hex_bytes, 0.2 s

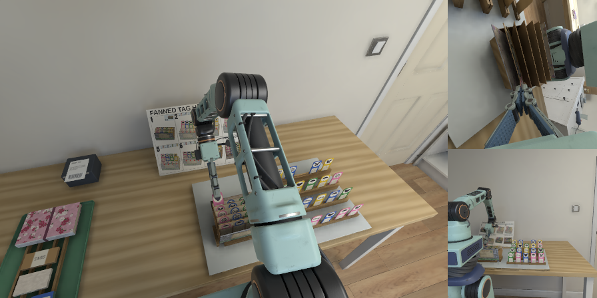R -27 662 439, 19 70 -69, 18 -72 -67, 0. Base. Head -15 45. Camera 783, 0 71 71, 100 0 0

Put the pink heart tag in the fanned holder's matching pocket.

7FF7FE8AE800800800FFB800800800800800
